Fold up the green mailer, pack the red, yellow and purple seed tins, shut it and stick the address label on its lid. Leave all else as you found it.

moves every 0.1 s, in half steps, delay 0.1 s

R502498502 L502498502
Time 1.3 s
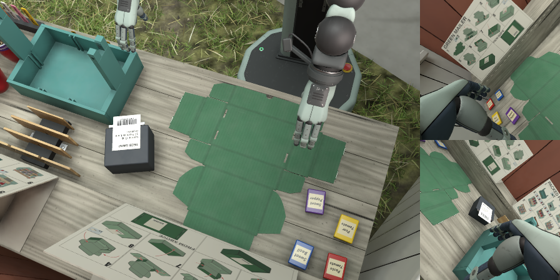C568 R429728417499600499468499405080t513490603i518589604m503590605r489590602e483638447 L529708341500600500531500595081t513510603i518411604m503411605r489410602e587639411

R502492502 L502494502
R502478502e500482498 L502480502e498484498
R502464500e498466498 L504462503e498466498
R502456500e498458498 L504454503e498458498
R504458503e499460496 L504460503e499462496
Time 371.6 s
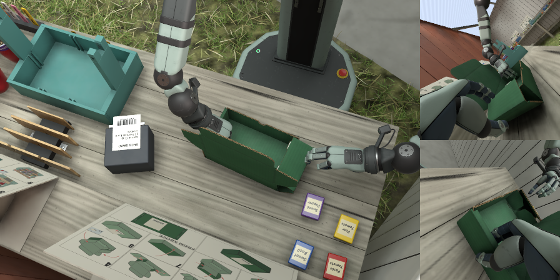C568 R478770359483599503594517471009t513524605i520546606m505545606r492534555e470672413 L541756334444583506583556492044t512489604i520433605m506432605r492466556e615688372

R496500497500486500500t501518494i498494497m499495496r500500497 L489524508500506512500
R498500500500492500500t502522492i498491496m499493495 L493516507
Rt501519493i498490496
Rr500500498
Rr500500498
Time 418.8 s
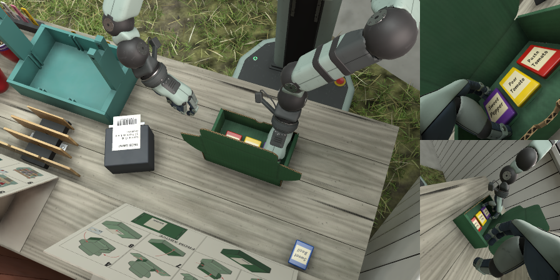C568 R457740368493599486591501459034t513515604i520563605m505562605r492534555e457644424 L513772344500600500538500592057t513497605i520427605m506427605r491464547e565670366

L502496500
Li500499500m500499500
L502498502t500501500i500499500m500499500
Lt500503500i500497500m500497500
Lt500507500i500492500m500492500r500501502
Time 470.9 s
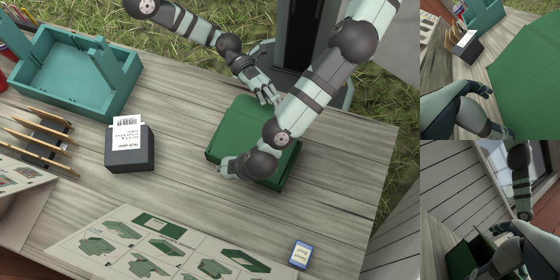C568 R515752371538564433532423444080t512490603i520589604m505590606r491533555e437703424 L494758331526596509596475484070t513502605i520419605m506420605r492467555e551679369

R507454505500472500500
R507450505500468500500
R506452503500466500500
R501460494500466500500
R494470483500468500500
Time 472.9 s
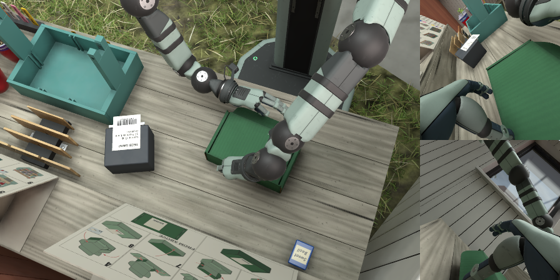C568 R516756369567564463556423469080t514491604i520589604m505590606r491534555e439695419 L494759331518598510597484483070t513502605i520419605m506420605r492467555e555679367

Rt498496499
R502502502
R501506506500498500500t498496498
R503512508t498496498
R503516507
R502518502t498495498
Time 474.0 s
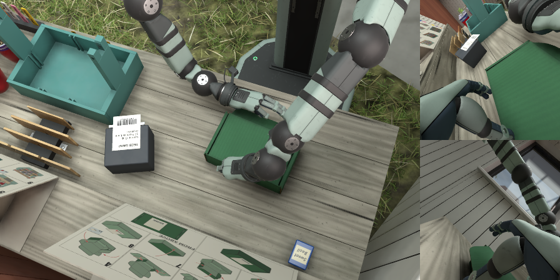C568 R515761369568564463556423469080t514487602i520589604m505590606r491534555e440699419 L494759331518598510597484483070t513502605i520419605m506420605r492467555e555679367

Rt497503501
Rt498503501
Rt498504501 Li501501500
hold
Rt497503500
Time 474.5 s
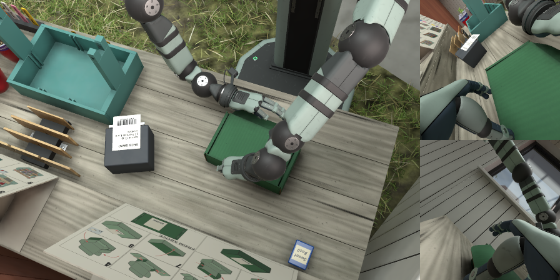C568 R515762369567564463556423469080t513491603i520589604m505590606r491534555e441700419 L494759331518598510597484484070t513502605i519419605m506420605r492467555e555678367

Rt497502500
hold
hold
Li502501501
Rt497500499
Li502502501
Rt497501499 Li502502500
Rt497501500
Rt496500500 Li502502500
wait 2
Li501502500
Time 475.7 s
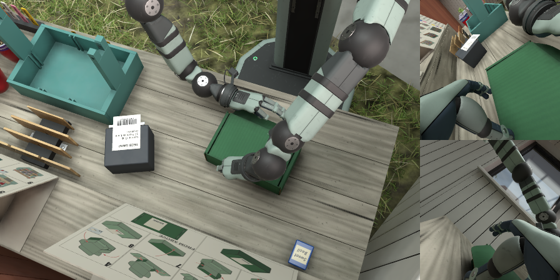C568 R515762369568564463556423469080t513494604i520589604m505590606r491534555e441700419 L494759331518598510597484484070t513502605i520419605m506420605r492467555e555678367

hold
hold
hold
hold
Li501502501
hold
hold
Li501503500
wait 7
Li502501501
hold
hold
hold
hold
hold
Li502502500
hold
hold
Li501502500
hold
hold
hold
Rt497500499
hold
Rt497500500
Rt497500500
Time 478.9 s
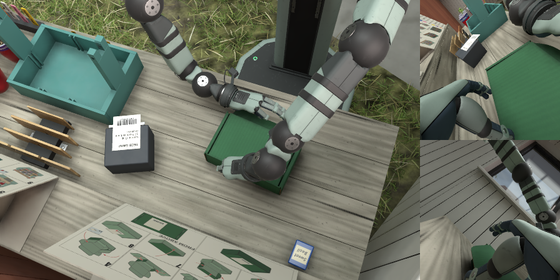C568 R515762369568564463556423469080t513495603i520589604m505590606r491534555e441700419 L494759331518598510597484484070t513502605i520420605m506420605r492467555e555678367

hold
hold
hold
hold
Li501501500
hold
Rt496500499
hold
hold
hold
hold
hold
hold
hold
Li502502501
hold
hold
hold
hold
hold
hold
hold
Li501502500
hold
hold
Rt497499500
hold
Li502502500
hold
hold
hold
hold
hold
Li501501500
hold
hold
hold
hold
hold
Li501502501
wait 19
R502492498 L506498503
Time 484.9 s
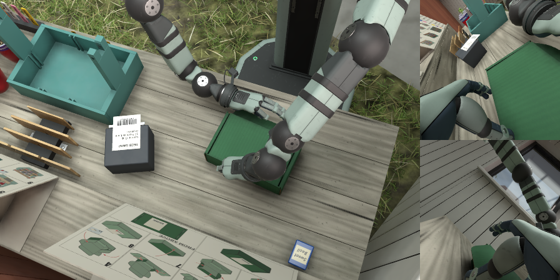C568 R515762369568564463556423469080t513495604i520589604m505590606r491534555e441700419 L494759331518598510597484484070t513502605i520419605m506420605r492467555e555678367

R503486496
R501482494 L506498503500500498500i501502500
R499480492 L504498503501500496500
R497478492 L501496504499502494500i502502500
R496476489 L501498506499502492500
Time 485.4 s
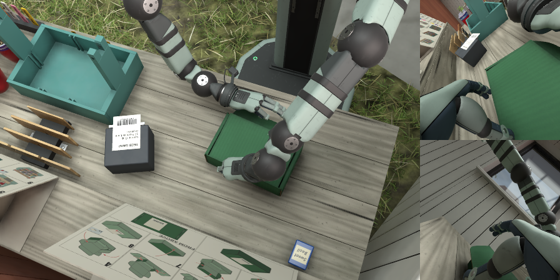C568 R516759368568564464556423469080t516495603i520589604m505590606r491534555e440698419 L494759330520597510597482484070t513502605i519419605m506420605r492467555e555678367

R494474487500504502500 L503496507499500492500
R492472485498508502500t494500499 L503498507499500494500
R490472484498512500500 L503498505499504494500
R491472480498518500500e486486510 L503498505501508494500i503503501
R489472480498522502500t493500500 L501498504501510496500i503504501
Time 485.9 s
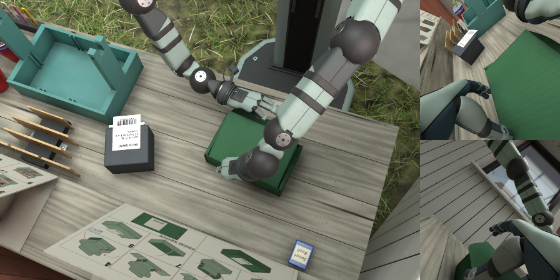C568 R514753364565564459553423465080t517495603i520589604m505590606r491534555e439692419 L494758330526596509596475484071t513502605i519418605m506420605r492467555e551679369

R489472480498526502500 L501498504501510496500i503505501
R489476480500530502500 L501498504500512498500
R487482478500532502500 L504498503500512498500
R487488476498532502500 L504498503500510498500
R487494478498532500500t494501499 L503498505500508500500
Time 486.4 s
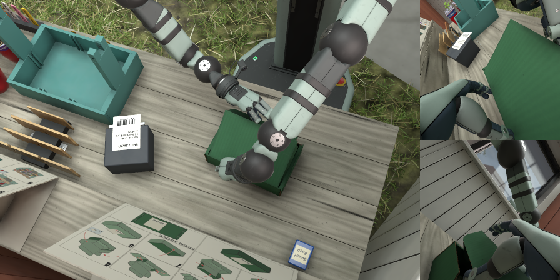C568 R510747358551565443543424452080t515495603i520589604m505590606r491534555e436689421 L494758329530595506593473475070t513502605i520419605m506420605r492467555e548684371

R485498478500530500500r500499501
R483502479500528502500t495501500 Li503504501
R486506484500518502500t496501500r501499501
Rr501499501 Li505507501
Rt498502500
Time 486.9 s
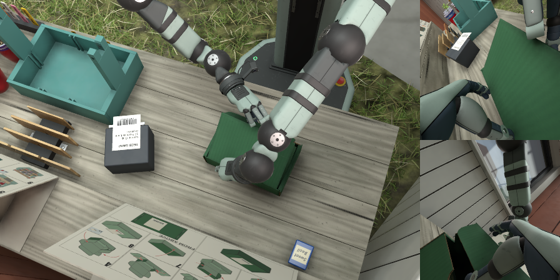C568 R508745354537564433532423444080t512493603i520589604m505590606r491534555e436692421 L494758329529596505593473475071t513502605i517416605m506420605r492467555e547686372

Li505509501
Rr500498501 Li506509501
hold
Rt498501500
Li506510502
Rt499502500
Li507511502
hold
Rt498501500
Li507511501
Li508512501
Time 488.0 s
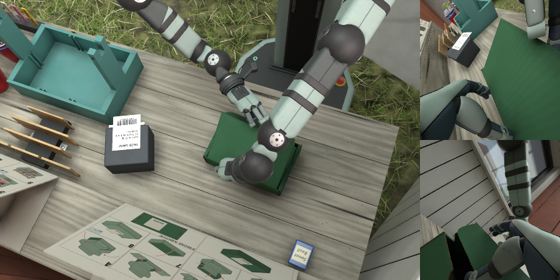C568 R508745354537564433532423444080t513493602i520589604m505590606r492533555e436692421 L493758329529596505593473475071t513502605i518418605m506420605r492467555e547686372

Rr501499501
hold
L506500511504506499500i508513501
hold
L508500513i508513501
Rr500499502
hold
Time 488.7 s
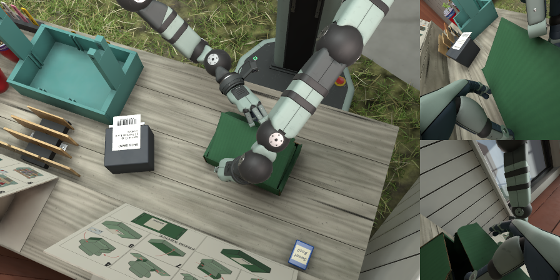C568 R508745354537564433532423444080t513493602i520589604m505590606r492533554e436692421 L493758328529596505593473475070t513502605i519419605m506420605r492467555e546687373

Li508513501
Rr499500503
hold
Li507514501
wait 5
Rr501500503
hold
hold
Li507515502
hold
hold
hold
Li507514501
hold
Li507514500
Rr499500502
hold
hold
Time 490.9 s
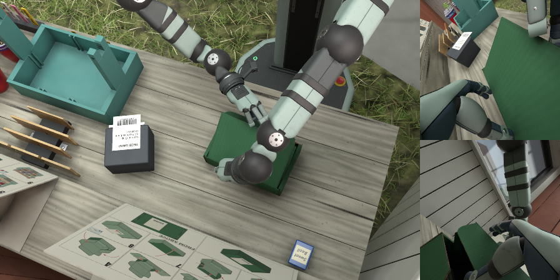C568 R508745354537564433532423444080t513494603i520589604m505590606r492534555e436693421 L493758328529596505593473475070t513502605i520419605m506420605r492467555e546686373

hold
hold
hold
Rr501499503
hold
hold
hold
hold
Rr500500502
hold
hold
hold
Li508514501
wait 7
Li507515500
hold
hold
hold
hold
R493510495 Li506514501
R498506500
R503502507r500499502
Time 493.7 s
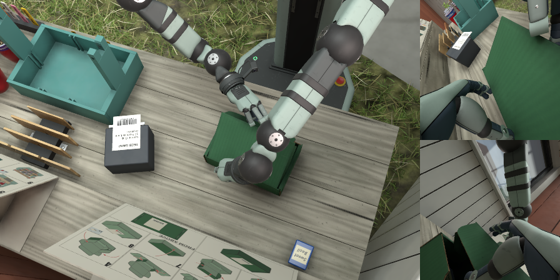C568 R508745354537564433532423444080t513494603i520589604m505590606r492534555e436693421 L493758328529596505593473475070t513502605i521420605m506420605r492467555e546686373

R503502507
R501502504
R500502502 Li504508500
Li504505500
Li503503500
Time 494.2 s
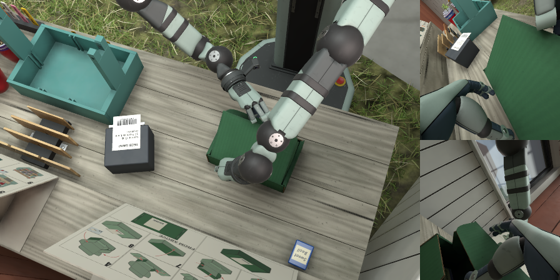C568 R509745356537564433532424444080t513494603i520589604m505590606r492533557e436692421 L493758329529595505593473474066t513502605i524427606m506420605r492467555e546686372

Li503501500
Rr500501500 Li503500500
Li502499500
Li502497500
Ri498496502m498497500 Li502496500
Ri498493502m498492501 Li502495500
Ri499493502 Li502495500
Ri500492502m499492501 Li501495499
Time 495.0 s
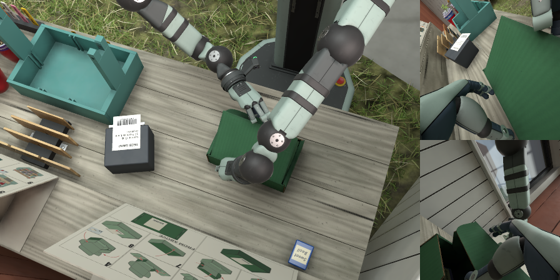C568 R509745356537564433532424444080t513494603i518586605m504587606r492534556e436692421 L494758329530595506592473473068t513502605i523424606m506420605r492467555e546686372

Ri500492501m500492500 Li501495499
Rt499501500i500493501m500492500 Li500495499
Rm500492500r500499500 Li500495499
Ri500492501m500492500 Li500495499
Li500496499
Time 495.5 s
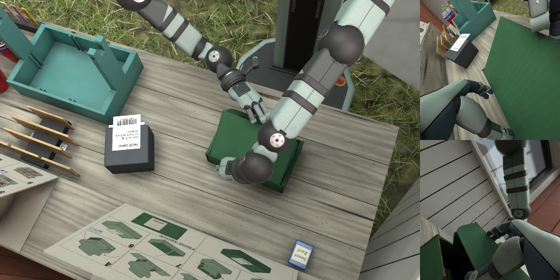C568 R509745356537564433532423444069t513494602i518577607m503575607r492534556e436692421 L494758329530595506592473473070t513502605i521420606m506420605r492467555e546686372

Li500497499
Rm500493499
Ri500496500m500493499
Li501499500
Rt499497500i500501500m500501500
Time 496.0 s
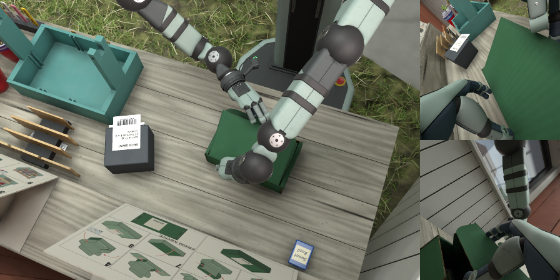C568 R508745356538564433531423444067t514493602i519575607m503571607r492533556e436693422 L494758329530595506592473472071t513502605i520418605m506420605r492467555e546686372

Rt499493499 Li501500500
Rt498495499i500499500
Rt497496499m500499500
Rt495498499 Li501500500
Rt494499500
Rt494501500 Li501501500
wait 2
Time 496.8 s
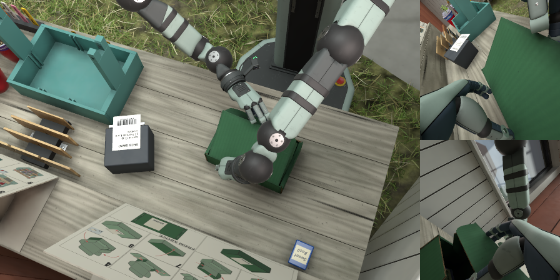C568 R508745356537564433531423444076t512485601i519575607m503572607r492533556e436693422 L494758329530595506592473472070t513502605i520418605m506420605r492467555e546686372

Li501501500
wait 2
Rt498495498i499499500m501493499
Rt498496499i499495500
Rt499497499
hold
Rt499504501i499497500 Li502502501
Rt498506502i499498500
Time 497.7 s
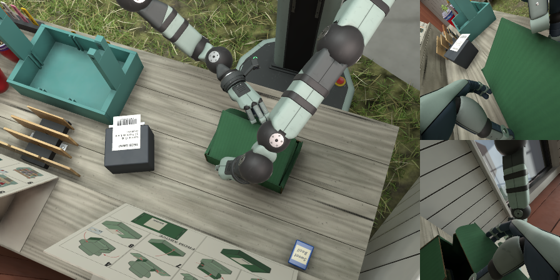C568 R509745356538564433531423444077t513481600i519574607m503569606r492533556e436693421 L494758329530595506592473473070t513502605i520419605m506420605r492467555e546686372

Rt497507502
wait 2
Rt499494498i500499500m500499500
Rt499492497
Rm500499500
Rt498493496i500499500
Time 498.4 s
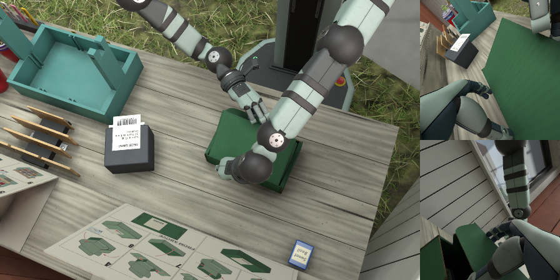C568 R509745356538564433531423444079t515480600i519574607m503570606r492533556e436693421 L493758329530595506592473473070t513502605i520419606m506420605r492467555e546686372

Rt499494496
hold
Rt499497498 Li502502500
Rt496498499
Rt495499499
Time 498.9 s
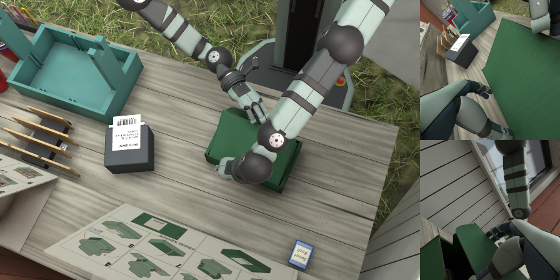C568 R509745356537564433531423444080t515474595i519574607m503570606r492533556e436693421 L493758329530595506592473473070t513502605i520419605m506420605r492467555e546686372

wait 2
Rt501501500i499493500m500493499
Rt503501501i499492500m500494499
Ri499493500
Rt499501501i499496500 Li501502500
Rt497502501m500498500
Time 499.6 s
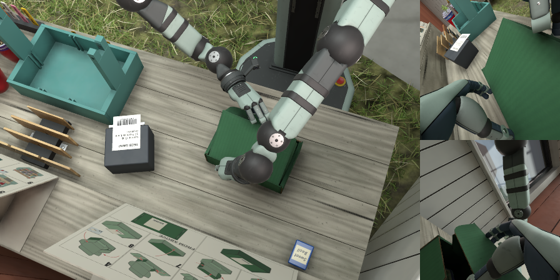C568 R509745356538564433531423444080t517473595i519571607m503567606r492533556e436693421 L493758329530595506592473473070t513502605i520419605m506420605r492467555e546686372

Rt497502501
hold
hold
Rt491499499
hold
Li502502501
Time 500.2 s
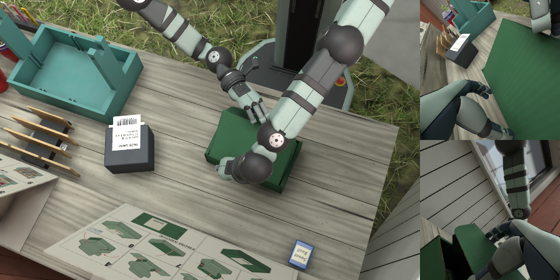C568 R509745356538564433531423444080t517475596i518571607m503567606r492533556e436693421 L493758329530595506592473473070t513502605i520419605m506420605r492467555e546686372

Rt491499498 Li502502501
L505496505
L504480501503504507500
L506462499504506515500
L515450510506506517500
L521448525506506517500i500499500
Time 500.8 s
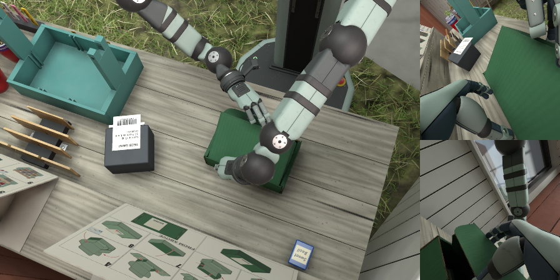C568 R508745356537564433531423444080t509473594i518570607m503567606r492533556e436693422 L493754329525597507593478470069t513502605i521421606m506420605r492467555e549683371

Rt505501502i500498500 L524460540506506517500i499499500
L529474551506506517500
L527488548506506517500
Rt503498499 L522496540506506517500
L515500524504504511500
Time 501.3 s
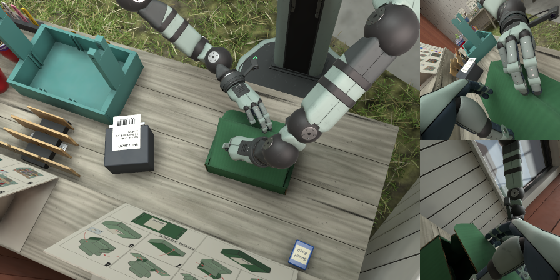C568 R508745356537564433531424444076t512478598i518567607m503567606r492533556e436693422 L498746338512599510593493465070t513502605i521420606m506420605r492467555e566665365

Rt501498498 L506500511503502505500
Rt501499499m500498500
Rt501499499
Rt496499499i500503499m500504499 Li500499499
Rt494499499i500508500m500507501
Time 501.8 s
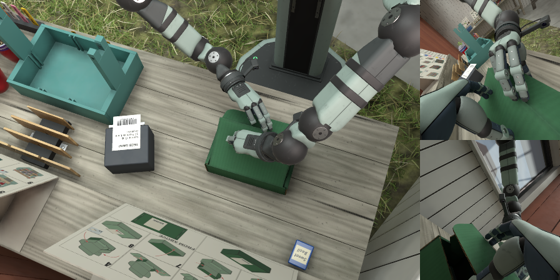C568 R508745356537564433532424444078t516475596i518567607m503565606r492533556e436693422 L500746342505599513593500463070t513502605i520420606m506420605r492467555e570664363

Rt494499499m500508501 Li501499499
Rt496499499i500507500m500508501
Rt497499499i500506499m500507500
Rt497500500i500506500m500506500
Ri500504500m500506500
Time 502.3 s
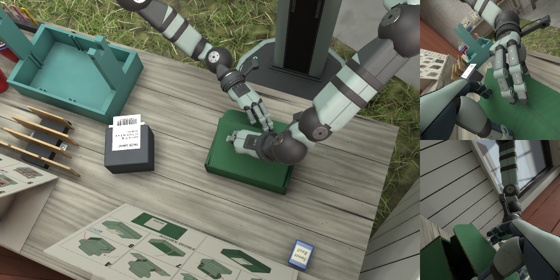C568 R508745356537564433531424444080t512473595i518576606m503575607r492533556e436693421 L500746342505599513593500463070t513502605i519419605m506420605r492467555e570664363

Rt496502501i500503499m500506499 Li501500501
Rt493503501i500504499
Rt493503501m500505499
Rt495503501i500501500m500504499 Li502500500
Rt498502501i500501500
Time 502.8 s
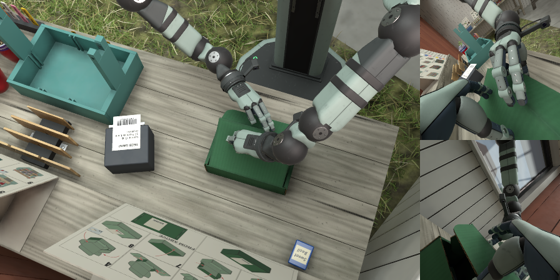C568 R508745356537564433531424444080t509474595i518584605m503583606r492533556e436693422 L500746342505599513593500463070t513502605i519419605m506420605r492467555e570664363

Rt501501501 Li502501500
Rt503501501
R504498503500488500500t504500500 L505502507500496502500
R508500503500472500500t504500500 L509504509501490504500
R512500502498464500500t503500500 L507502509502492502500e519508495
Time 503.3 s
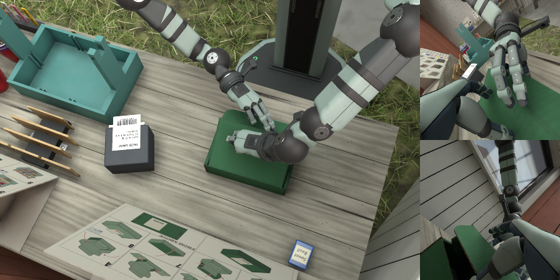C568 R509745356541564436535423446080t513473595i518585605m503585605r492533556e436692422 L500746342503599513594501466070t513502605i520419605m506420605r492467555e571664363

R514500504498462500500 Le508510497
R511502506500462500500 L504502503500500500500i501501500
R509502505500462500500 L502500502
R509504505500460500500
R507504507500460500500
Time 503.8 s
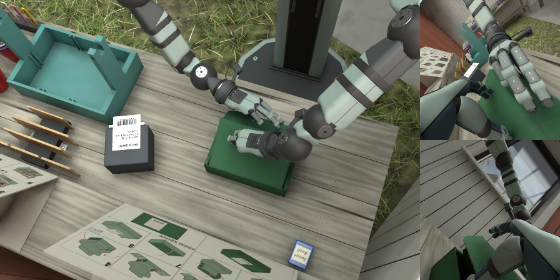C568 R512746358559564451549423459080t517473595i518585605m503585605r492533556e437688419 L501746343502599514595503468070t512502605i521419605m506420605r492467555e574664363

R507502507500464500500
R505502507500466500500
R504502503498476502500
R500498498493488503500t497501501
R499494494489496504500 Lt501499500i500500501
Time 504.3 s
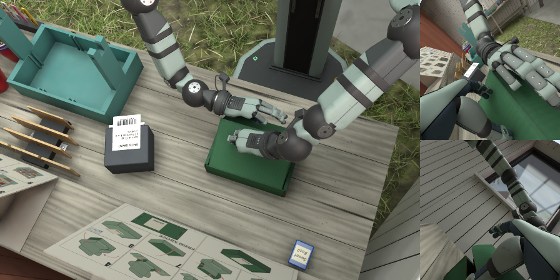C568 R513747359571564471560423477080t518473595i518585605m503585605r492533556e441690416 L501746343502599514595503468070t512502605i520420605m506420605r492467555e574664363

R499490494487498504500t495502501 Lt502499500
R499488492487500506500 Lt502499499
R497488492485502506500t494501500 Li501501500
R497488490485506504500t493501501 L503504507
R497490490487508504500t493501500 L503506507
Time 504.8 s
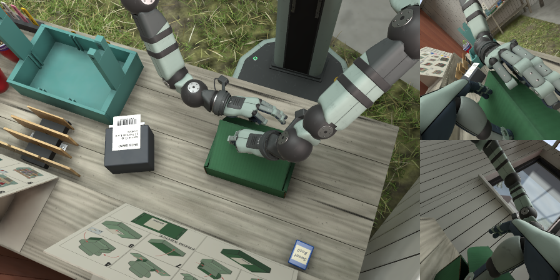C568 R513746358569563464562423484080t520473595i518585605m503585605r492533556e441688416 L501746343502599514595503468070t512502604i519419606m506420605r492467555e574664363

R497492490 Li502501500
Rt489500500 Lt503499501
Rt487501501 Li503502500
Rt484502501
Rt484501499 Lt504499501
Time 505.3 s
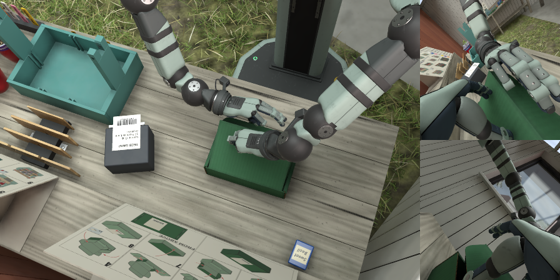C568 R512745356566562459563424485080t522475597i518585605m503585605r492533556e441688416 L501746342502599513595503468070t511502604i519419605m506420605r492467555e574664363

Rt484499498 Li503501500
Rt485500498
Rt487501499 L505508509t505499501
Rt489501500 Lt505499500
R497490495500498500500t491501500
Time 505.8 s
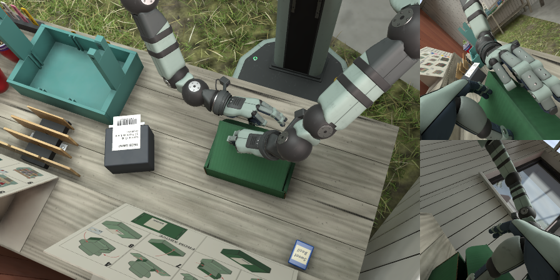C568 R512746356566562459562423485080t517474596i518585605m503585605r492533556e441688416 L501745342502599513595503468070t512502605i519419605m506420605r492467555e574664363

R495490491510492497500t492501500 Li503501500
R496492487519488497500t491500500
R494492483521488495500
R494494483517492496500t490501500 L503504507i503502501
R498496488504500501500 L503500507
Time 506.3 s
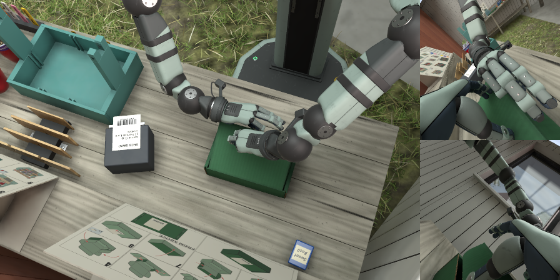C568 R511745354571564471560423478080t517478598i518585605m503585605r492533556e442690415 L501746343502599514595503468070t513502604i521419605m506420605r492467555e574664363

R499498492493510503500t495497498 Lt499500501
R497498493489518504500t498498498 Lt497500500i500501500
R497500493489522504500t500498499 Li498500500
R497500493490520503500t501498499e491504509 L500498500t497500500i498499500
R497500493494516501500t502498499 Lt499501500i498499500
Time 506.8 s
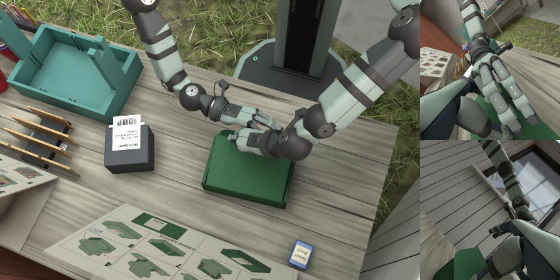C568 R510745351566564459558423474080t511477597i518585605m503585605r492533556e441689416 L501746343502599514595502468069t513501605i522421606m506420605r492467555e574664363

Rt503498499
hold
hold
hold
L498488486492496503500
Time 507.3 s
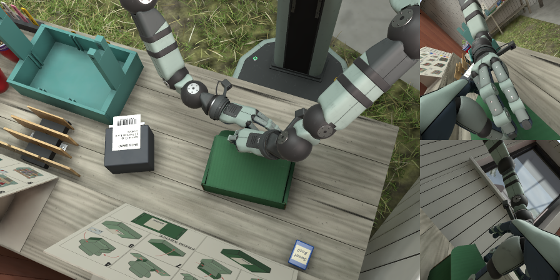C568 R509745350563563455557423472080t514475597i518585605m503585605r492533556e440689417 L501746343502599514595502468070t512502605i520420606m506420605r492467555e574664363

L495478465483494504500
L490484444481492503500
L484498431481492503500
L481512424481492505500
R502500500502502500500 L481518424481492505500
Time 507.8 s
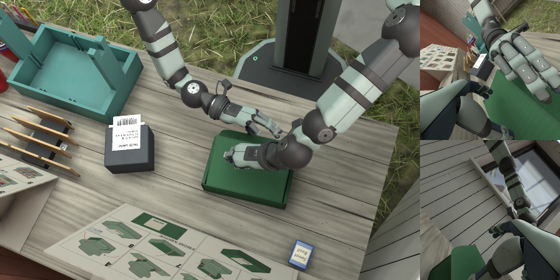C568 R510745350563563455557423472080t515475597i518585605m503585605r492533556e440689417 L498744329499600499596501473070t513502605i520420606m506420605r492467555e571664363

R503500494509510507500 L482528429481492505500
R504500488516518513500 L485538437481492505500
R504502488518520513500 L492550458481492503500
R501502490515516510500 L497554481483492504500
R501502490513514510500 L500546498
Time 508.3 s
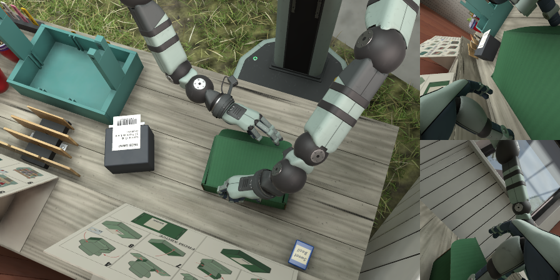C568 R510746347552573455558431456080t515475597i518585605m503586605r492533556e440682416 L493755312495598483598501480070t513502605i520420606m506420605r492467555e562679364

R501502490513514510500 L501534504
R501502492513514510500 L501518504
R501504492513514510500
R501504492511514510500
R501504492511514510500
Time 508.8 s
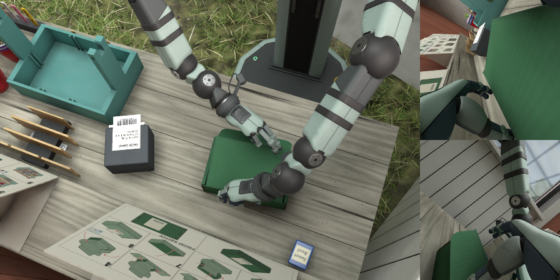C568 R509747344539582459557443441080t515475597i518585605m503586605r492533556e442675414 L493761312495598480598501481070t513502605i520420606m506420605r492467555e562685364

R501506490516516513500
R500508488518516515500
R499504494513510510500
R502500500
hold
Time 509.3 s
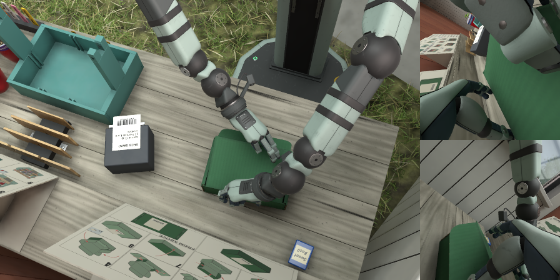C568 R508749342527590465554456428080t515475597i518585605m503586605r492533556e447669412 L493761312495598480598502482070t513502605i520420606m506420605r492467555e562684364

L501498504
L506498503
L518498499
L529498494500498500500
R502500502 L524498500
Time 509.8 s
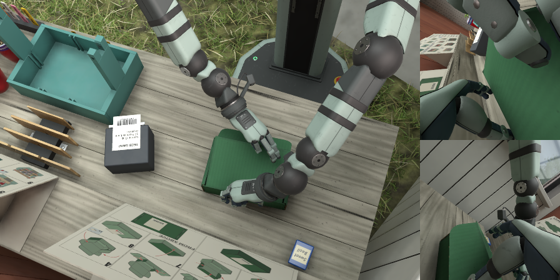C568 R509749342527590465554456428080t515475597i518585605m503586605r492533556e447668412 L495761311495598480598501482070t513502605i520420606m506420605r492467555e563684364

R502502502500498500500 L513498506
R501506504 L506498511502500498500
R501510504 L504498513506500499500
R501508504 L504498517510500497500
R501504504 L505498521513500496500i500499500
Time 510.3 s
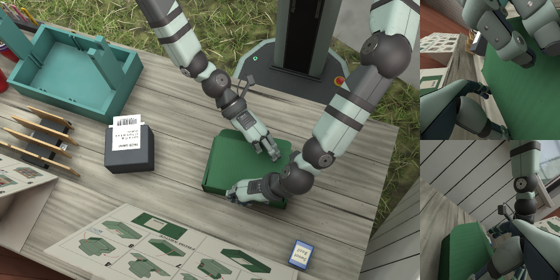C568 R509751343527590466555457428080t515475596i518585605m503586605r492533556e447669412 L498761312496598483598501483070t512502605i520420606m506420605r492467555e566682363

R501496506 L505498523513500496500
R501490506t499500500 L505498523512500498500t501500500
R501490506 L507498523514500498500
R501490504 L509498524515500496500
R501494504 L507498521513500496500t502500499i502500499
